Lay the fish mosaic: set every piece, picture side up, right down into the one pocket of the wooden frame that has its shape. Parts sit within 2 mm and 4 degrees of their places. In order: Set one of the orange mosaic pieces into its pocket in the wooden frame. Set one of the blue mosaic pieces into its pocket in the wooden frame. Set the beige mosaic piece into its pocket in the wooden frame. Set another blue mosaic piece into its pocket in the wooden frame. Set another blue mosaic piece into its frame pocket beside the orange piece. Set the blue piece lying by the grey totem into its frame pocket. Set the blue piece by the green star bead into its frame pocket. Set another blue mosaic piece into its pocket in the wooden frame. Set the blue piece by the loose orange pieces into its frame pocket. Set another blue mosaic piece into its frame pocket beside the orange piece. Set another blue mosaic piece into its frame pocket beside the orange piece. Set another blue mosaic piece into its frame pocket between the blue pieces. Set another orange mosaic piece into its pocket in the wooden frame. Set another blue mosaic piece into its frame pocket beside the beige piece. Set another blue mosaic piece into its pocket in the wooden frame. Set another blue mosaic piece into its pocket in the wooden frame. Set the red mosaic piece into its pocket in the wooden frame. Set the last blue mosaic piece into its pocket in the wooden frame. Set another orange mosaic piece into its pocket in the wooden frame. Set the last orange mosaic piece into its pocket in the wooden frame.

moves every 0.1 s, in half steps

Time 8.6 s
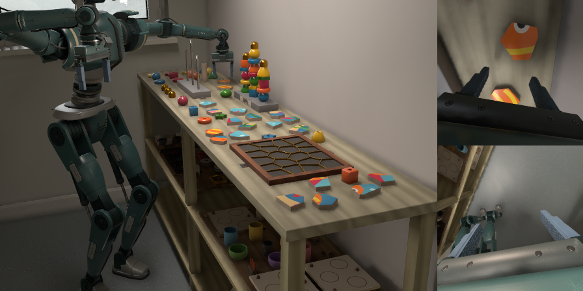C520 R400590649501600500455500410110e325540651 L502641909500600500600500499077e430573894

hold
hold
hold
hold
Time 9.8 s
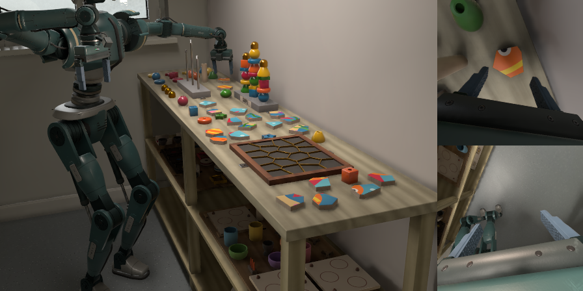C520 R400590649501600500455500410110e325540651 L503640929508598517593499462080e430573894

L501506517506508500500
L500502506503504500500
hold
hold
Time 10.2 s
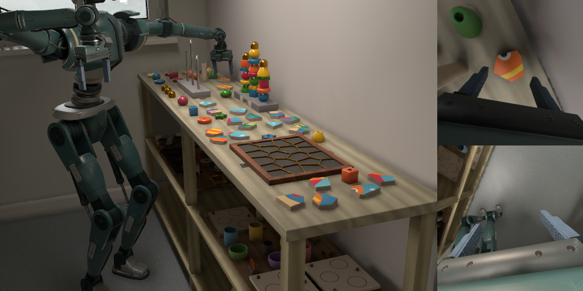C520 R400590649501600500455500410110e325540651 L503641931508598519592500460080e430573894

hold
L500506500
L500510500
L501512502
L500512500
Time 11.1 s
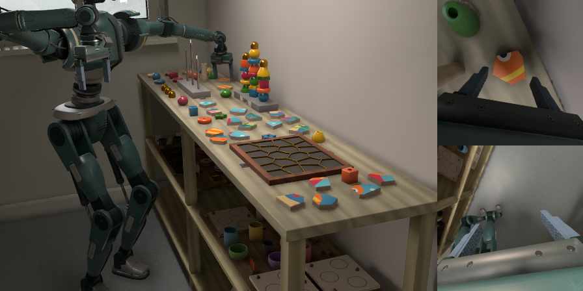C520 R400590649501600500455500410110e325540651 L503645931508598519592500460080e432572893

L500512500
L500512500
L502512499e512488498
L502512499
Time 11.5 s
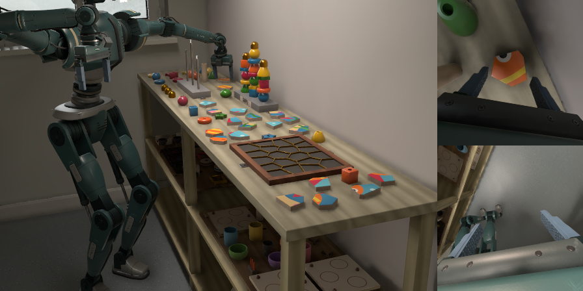C520 R400589649501600500455500410110e325540651 L503648931508598519592500460080e433571893

L500512500
L500512500498500501500
L500512500
L500512500
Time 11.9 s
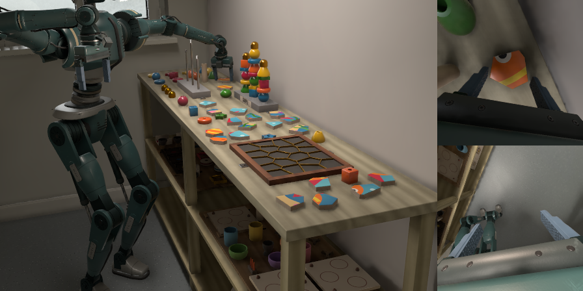C520 R400590649501600500455500410110e325540651 L503650931508598518592500460080e435570892

L500512500
L500512500
L500512500
L500500500
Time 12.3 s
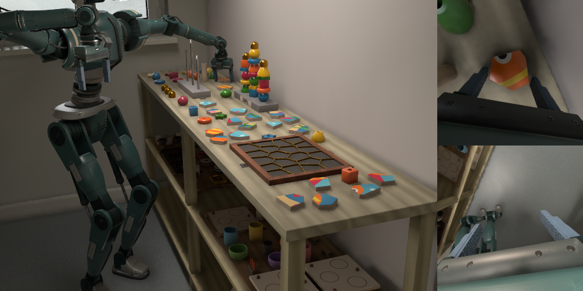C520 R400590649501600500455501410110e325540651 L503652931508598519592501460080e437570891

hold
hold
hold
hold
hold
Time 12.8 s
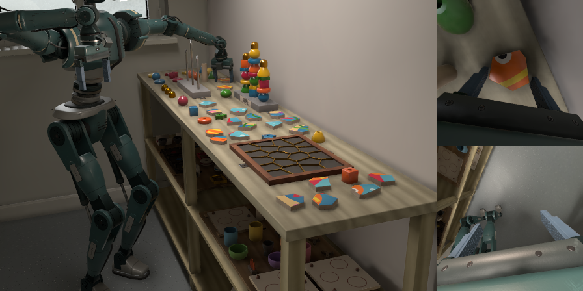C520 R400590649501600500455500410110e325540651 L503652931508598518592500460080e436570891

L498496501
L498492504
L500492503
hold
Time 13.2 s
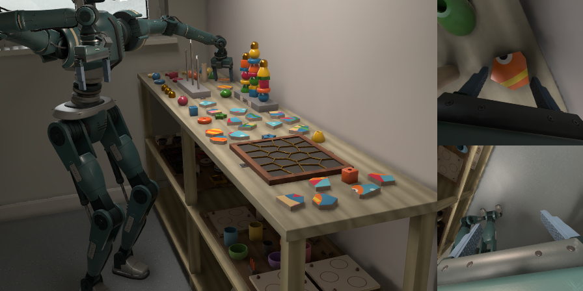C520 R400590649501600500455500410110e325540651 L503650931508598518592500460080e435570891

L500498500
hold
hold
hold
L502500499501500502487
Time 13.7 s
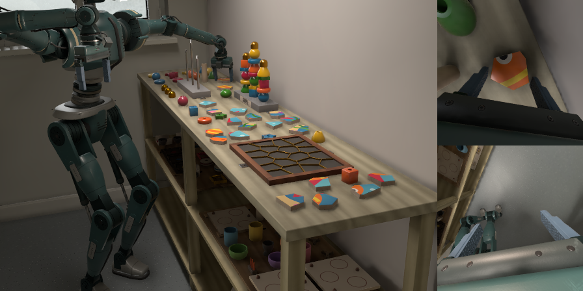C520 R400590649501600500455500410110e325540651 L503650931508598518592500460080e435570892

hold
L500500500
hold
hold
L500500500500500500497
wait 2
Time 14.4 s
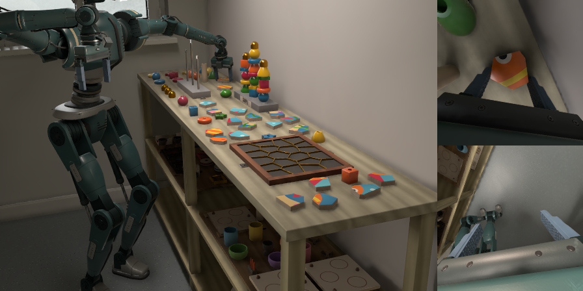C520 R400590649501600500455500410110e325540651 L503650931507598519592501460070e436570891

L498484501
L497466500499500498500e479496512
L497436497
L498412494
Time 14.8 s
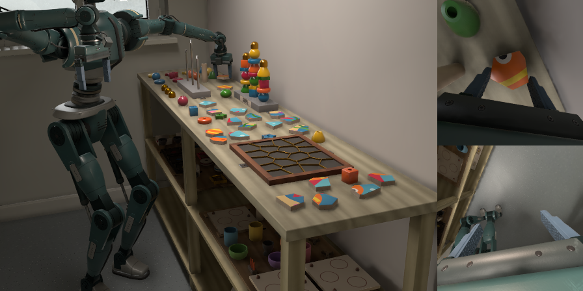C520 R400589649501600500455500410110e325540651 L503643931508598518592500460070e432569893

L499390483500498500500
L497382469
L493388443500496500500
L488406418
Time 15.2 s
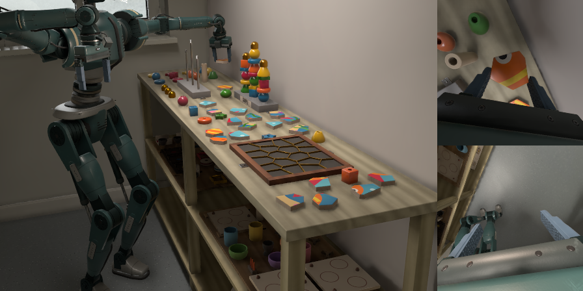C520 R400590649501600500455500410110e325540651 L502620925508598518592500461070e425569896

L486438394500496500500
L486468378e483508504
L484490370e491510502
L483500365498498501500e500504500
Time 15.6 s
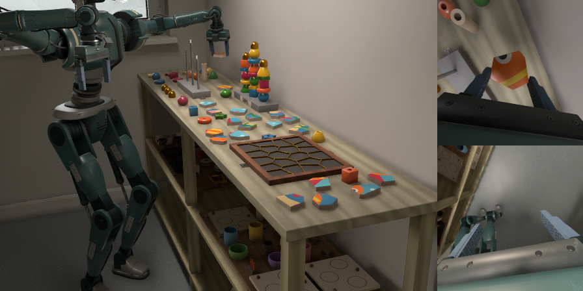C520 R400590649501600500455500410110e325540651 L499611901508598519593500463070e421570897

L483502365498496501500e515500496
L484502364
L481504364498498501500
L481504364
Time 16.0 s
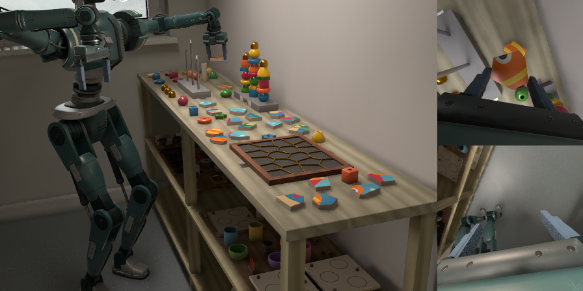C520 R400590649501600500455500410110e325540651 L496611874508598520594500465070e425570896

L481504364498498501500
L483508365498496501500
L483522375
L486540394497498503500
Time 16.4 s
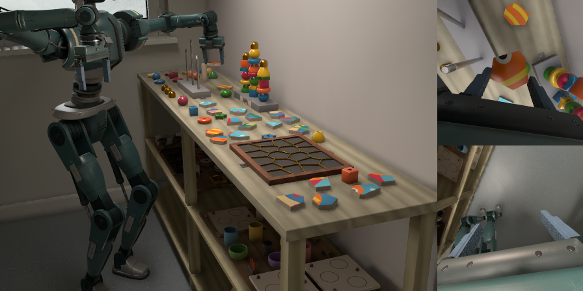C520 R400590649501600500455500410110e325540651 L492613847507598520595500467070e437566891

L489554425497498503500
L492560457
L496552480
L498536491500500500500
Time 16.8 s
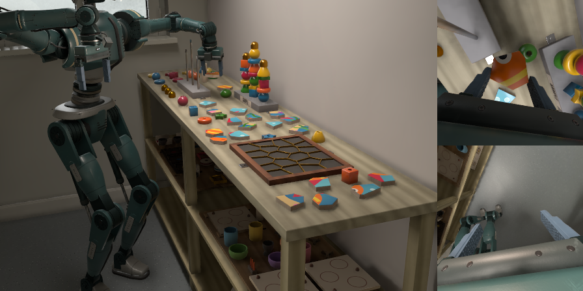C520 R400590649501600500455500410110e325540651 L491624837506598519595500468070e444566887

L500518497
hold
L500500500
hold
hold
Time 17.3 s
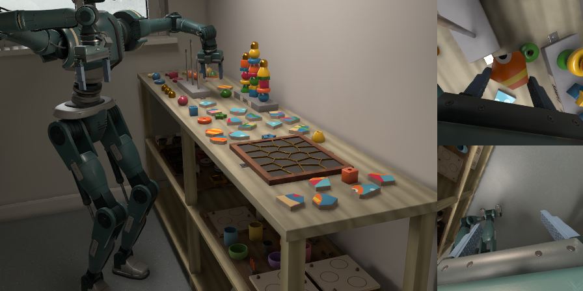C520 R400590649501600500455500410110e325540651 L491627836506598519595500468070e444566887

B502498500
B504496500
B508493500
B511489500
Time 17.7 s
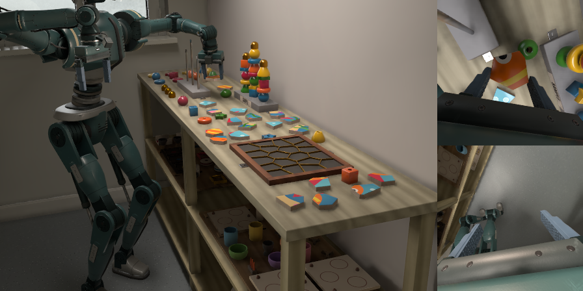C520 R401589646501600500455500410110e325540649 L492627834506598519595500468070e445566885

B515486500
B518483500
B521480500
B523477501
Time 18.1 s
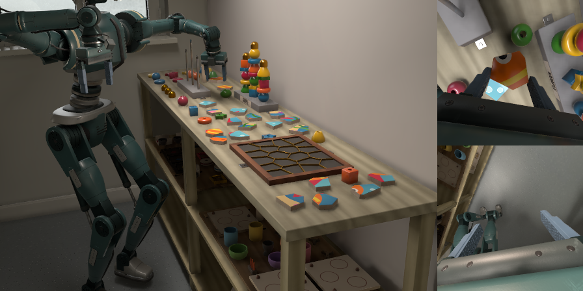C520 R405589636501600500455500410110e329540640 L495627823506598519595500468070e448566875

B526475501
B529473500
B532470500
B534468500
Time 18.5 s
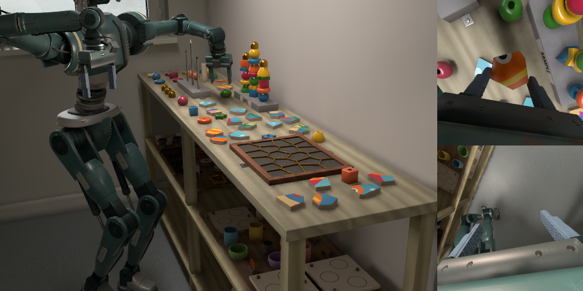C520 R411589620501600500456500410110e334540624 L501627808506598519595500469070e454566860

B536466501
B537464500
B538463500
B540462500
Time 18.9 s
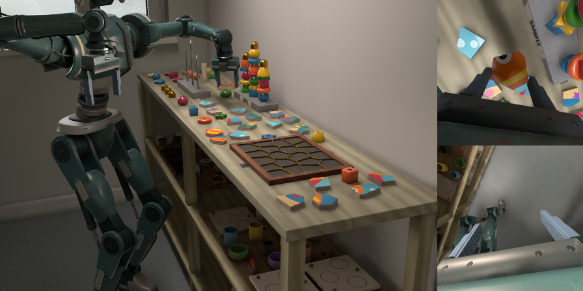C520 R418590599501600500456500410110e342540604 L508626787506598519595500469070e461566840

B542461501
B543459501
B543459501
B543459500
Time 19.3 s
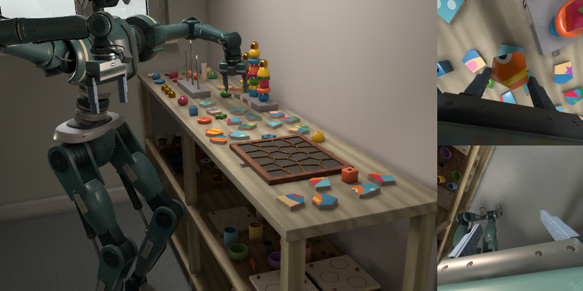C520 R427590576501600500456501410110e350540581 L516626764506598519595500469070e469566817

B543459500
B543459500
B542459501
B542460501
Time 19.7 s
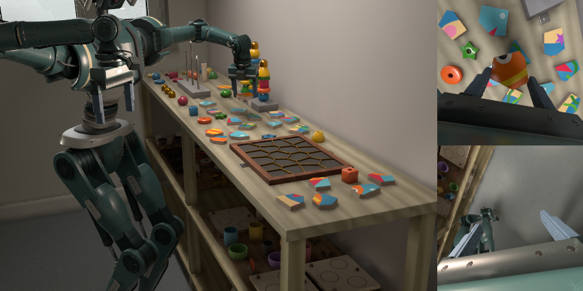C520 R435590553501600500456500410110e359540558 L525627741506598519595500469070e477566794

B541461501
B540462500
B538464500
B536465500
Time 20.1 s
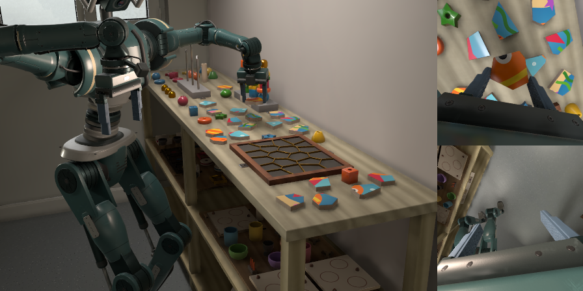C520 R443590532501600500456501410110e367540536 L532626720506598519595500469070e485566772

B534467501
B532469501
B530472500
B527474500
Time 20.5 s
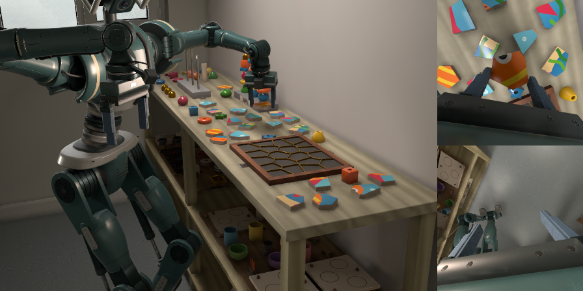C520 R450590514501600500456501410110e373540518 L539626703506598519595500469070e491566755

B525477500
B522479500
B519482500
B515485501
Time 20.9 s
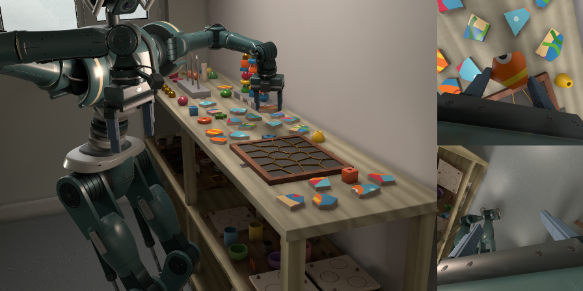C520 R454590503501600500456501410110e378540506 L543626691506598519595500469070e495566742

B512488501
B509491500
B506494500
hold
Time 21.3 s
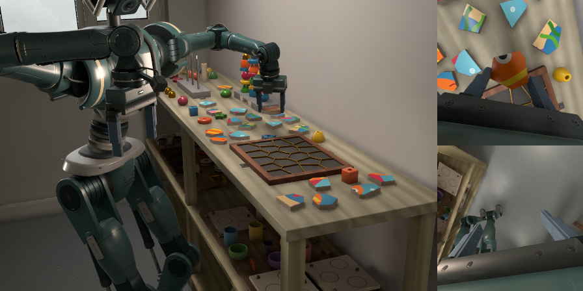C520 R456590498501600500456501410110e380540500 L544626687506598519595500469070e497566737

hold
hold
L503500485
L509500464
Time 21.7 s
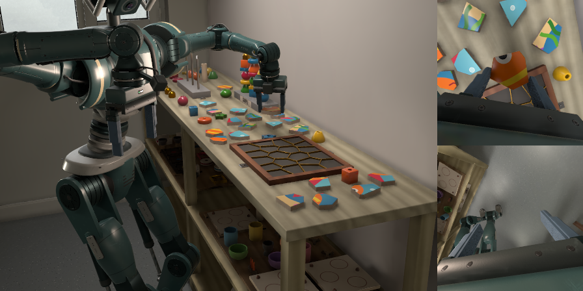C520 R455589499501600500456500410110e380540500 L544627685506598519595500469070e498566736

L515500435
L522498411499500498500
L528498387
L531502376
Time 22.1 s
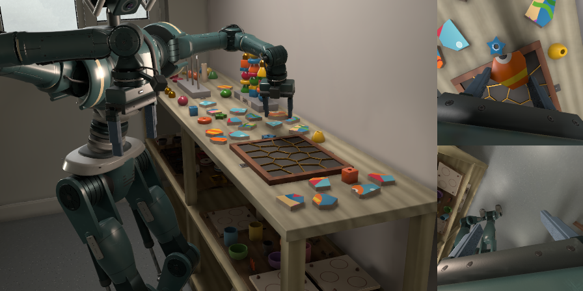C520 R456590499501600500456500410110e380540500 L550627665507598519595499469070e511566725

L530514378
L526528389e565504400
L519546421
L512556453
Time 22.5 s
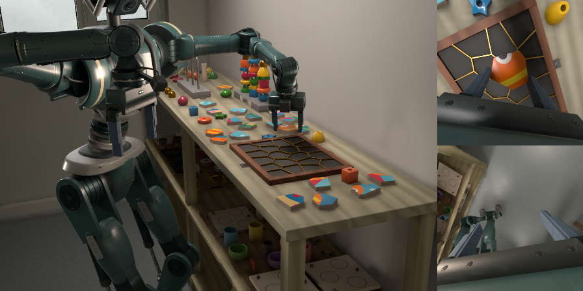C520 R456590499501600500456500410110e380540500 L554634645506598519595500469070e525567705

L504554481
L502538493
L502518499
hold
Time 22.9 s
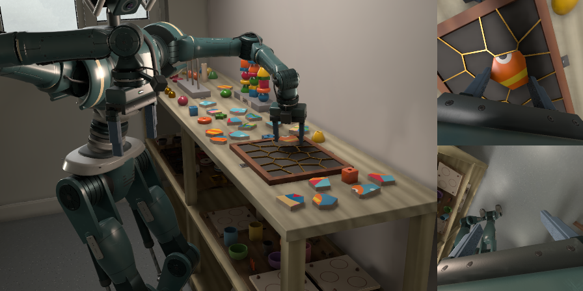C520 R456590499501600500456500410110e380540500 L555641644507598519595499469070e526571702

hold
hold
L498508501
L497516500499500498500
L497524500
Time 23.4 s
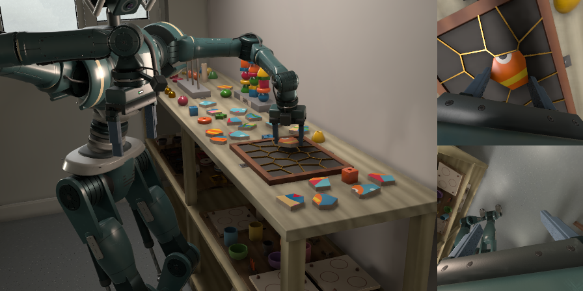C520 R456590499501600500456500410110e380540500 L555643643508598518595498469070e526571702

L499524498
L500522500
L502516499
L500508500
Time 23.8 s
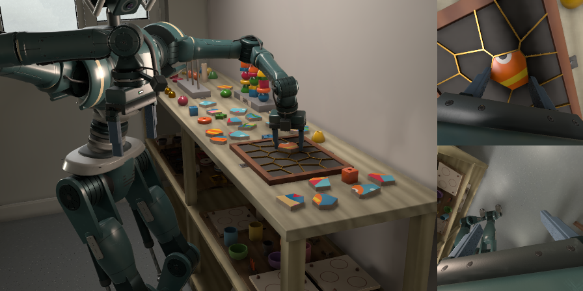C520 R456590499501600500456500410110e380540500 L555647643507598518595499469070e526573701

hold
hold
L500500500500500500508
hold
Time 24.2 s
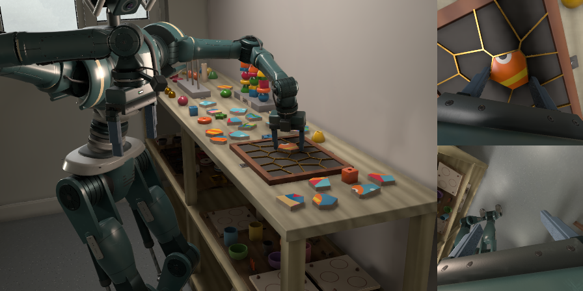C520 R456590499501600500456500410110e380540500 L555647643508598518595498469078e526573701

hold
hold
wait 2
L498484501
L496468508499502498500
